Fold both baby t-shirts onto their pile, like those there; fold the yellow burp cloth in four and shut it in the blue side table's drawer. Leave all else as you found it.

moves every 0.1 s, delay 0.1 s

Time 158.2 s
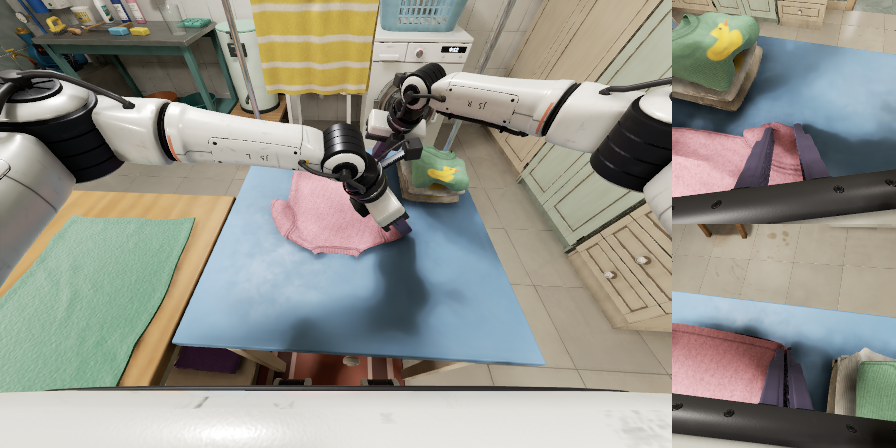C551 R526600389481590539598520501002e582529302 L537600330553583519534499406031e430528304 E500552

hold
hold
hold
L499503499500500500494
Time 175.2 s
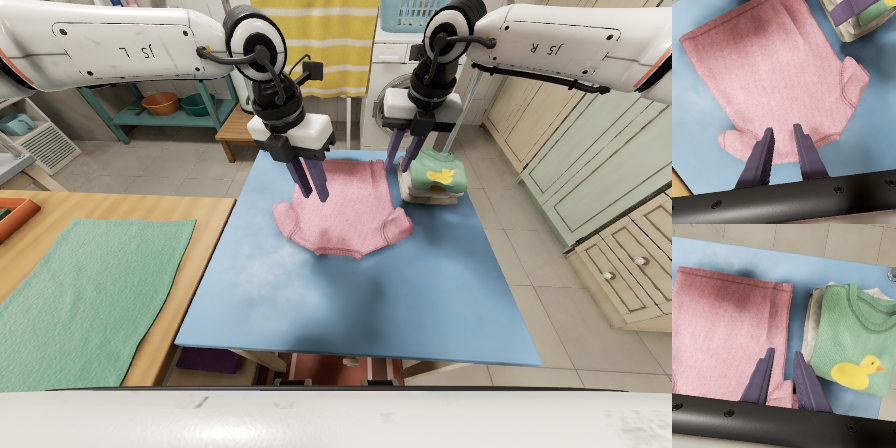C551 R535584359494598517600506497028e593515296 L487583336518598508590487458030e409511295 E500552

R505505475494500498500 L473506504497489506500e495495496
R505506476494500498500 L473505504497489506500
R505506476495500498500 L472506504496488505500
R505506476495500499500 L472506504496488505500
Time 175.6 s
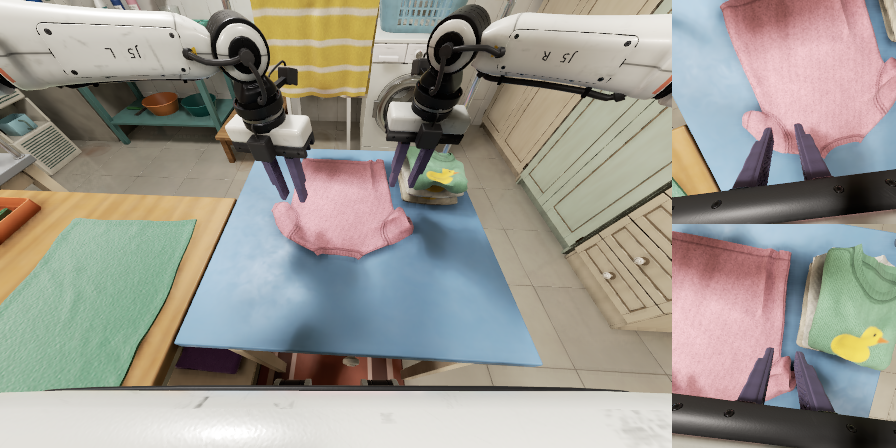C551 R537586348498600509600503497031e596515294 L475586338509599505597493476033e406510294 E500552

R505505476494500499500 L473506504496488506500
R505505477494500498500e504498497 L475505504497489505500
R502503486e502497498 L484503502498494503500
Re501499499 L494501501500498501500
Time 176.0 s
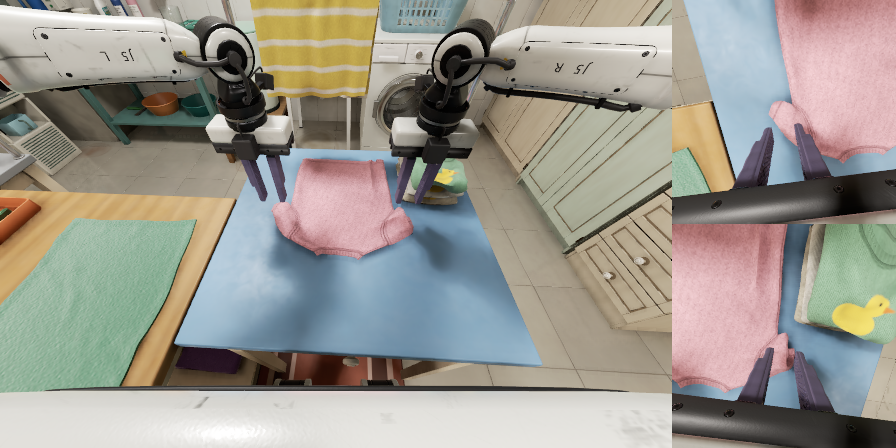C551 R539589338500600501600500497031e599515292 L463588340501600500600499494033e404511293 E500552

L500500500
hold
R500500500
hold
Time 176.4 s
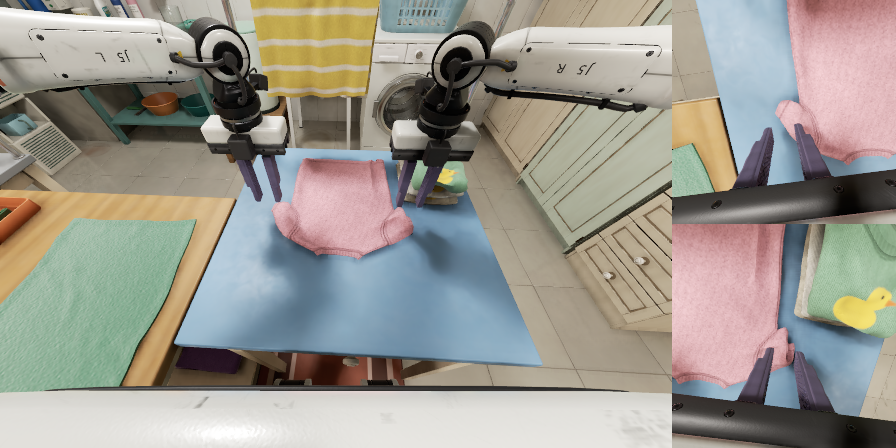C551 R539589337500600500600500496031e600514292 L462589340500600500600500496033e404511292 E500552

R501505499 L501504500500498500500
R502512496 L501512499500494500500
R503517495 L502517499500492500500
R503518495 L502518499500491500500
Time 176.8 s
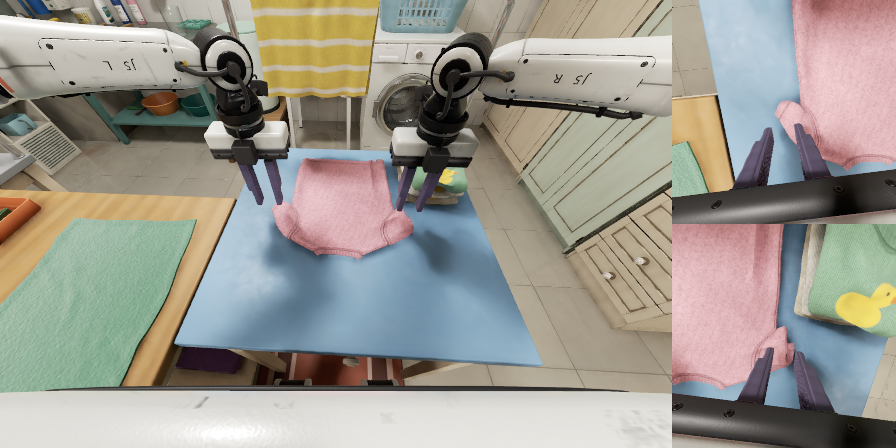C551 R540592335500600500600500497031e600516292 L462592340500600500600500502033e404512293 E500552

R503517494 L502518498500491500500
R502518494 L502518499500491500500
R502516496 L501516499500493500500
R501512498 L501512500
